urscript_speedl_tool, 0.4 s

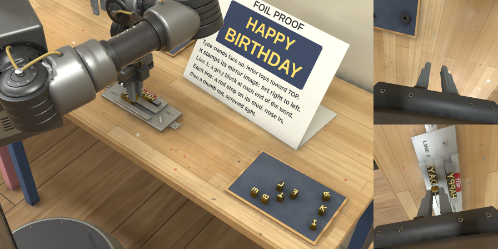R -135 997 1105, 0 100 0, 63 0 78, 15. L -262 936 1432, 0 100 0, -63 0 -77, 23. Base. Camera 1055, 0 71 70, 100 -1 0

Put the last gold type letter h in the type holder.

speedl(in_tool([0.001, 0.000, 0.045, 0.00, 0.00, 0.00]), a=5) # right
rq_move(255) # right
speedl(in_tool([0.000, 0.000, 0.000, 0.00, 0.00, 0.00]), a=5) # left
rq_move(202) # left
set_base([0.000, 0.000, 0.000])
